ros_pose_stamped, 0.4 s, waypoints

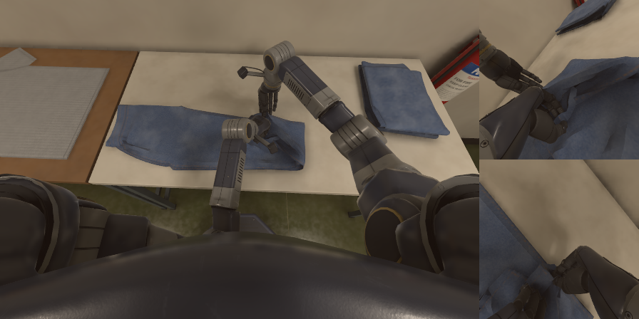R 553 -96 876, -50 -4 -87, 86 7 -50, 0, tips 13 42 125, 22 52 126, 1 51 125, -13 47 122, -28 49 109. L 457 -81 846, 6 -4 -100, -81 58 -8, 15, tips 16 -34 123, 21 -62 124, 4 -65 125, -13 -62 122, -28 -63 109. Base. Head 0 66. Camera 93 -1 1459, 40 0 -91, 0 -100 0
right_pose: {position: {x: 0.5525, y: -0.0957, z: 0.8759}, orientation: {x: -0.655, y: -0.710, z: 0.188, w: 0.176}}
right_gripper: {position: 0.0000}
right_thumb: {thumb_x: 0.0129, thumb_y: 0.0420, thumb_z: 0.1246}
right_index: {index_x: 0.0216, index_y: 0.0521, index_z: 0.1262}
right_middle: {middle_x: 0.0012, middle_y: 0.0512, middle_z: 0.1253}
right_ring: {ring_x: -0.0127, ring_y: 0.0467, ring_z: 0.1220}
right_little: {little_x: -0.0276, little_y: 0.0494, little_z: 0.1094}
left_pose: {position: {x: 0.4571, y: -0.0810, z: 0.8459}, orientation: {x: -0.459, y: 0.888, z: -0.033, w: 0.018}}
left_gripper: {position: 0.0151}
left_thumb: {thumb_x: 0.0159, thumb_y: -0.0335, thumb_z: 0.1228}
left_index: {index_x: 0.0207, index_y: -0.0624, index_z: 0.1244}
left_middle: {middle_x: 0.0039, middle_y: -0.0649, middle_z: 0.1248}
left_ring: {ring_x: -0.0130, ring_y: -0.0618, ring_z: 0.1222}
left_little: {little_x: -0.0279, little_y: -0.0631, little_z: 0.1090}
base: {forward: 0.0000, left: 0.0000, turn_left: 0.000}
head: {pan: 0.000, tilt: 1.152}

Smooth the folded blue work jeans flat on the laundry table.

right_pose: {position: {x: 0.5528, y: -0.0955, z: 0.8762}, orientation: {x: -0.655, y: -0.710, z: 0.188, w: 0.176}}
right_gripper: {position: 0.0005}
right_thumb: {thumb_x: 0.0202, thumb_y: 0.0798, thumb_z: 0.1027}
right_index: {index_x: 0.0188, index_y: 0.0290, index_z: 0.1150}
right_middle: {middle_x: 0.0046, middle_y: 0.0400, middle_z: 0.1192}
right_ring: {ring_x: -0.0127, ring_y: 0.0470, ring_z: 0.1220}
right_little: {little_x: -0.0275, little_y: 0.0494, little_z: 0.1094}
left_pose: {position: {x: 0.4540, y: -0.0785, z: 0.8422}, orientation: {x: -0.459, y: 0.888, z: -0.033, w: 0.018}}
left_gripper: {position: 0.0000}
left_thumb: {thumb_x: 0.0192, thumb_y: -0.0640, thumb_z: 0.1089}
left_index: {index_x: 0.0200, index_y: -0.0439, index_z: 0.1182}
left_middle: {middle_x: 0.0048, middle_y: -0.0534, middle_z: 0.1210}
left_ring: {ring_x: -0.0120, ring_y: -0.0586, ring_z: 0.1211}
left_little: {little_x: -0.0279, little_y: -0.0594, little_z: 0.1090}
base: {forward: -0.0001, left: 0.0000, turn_left: 0.000}
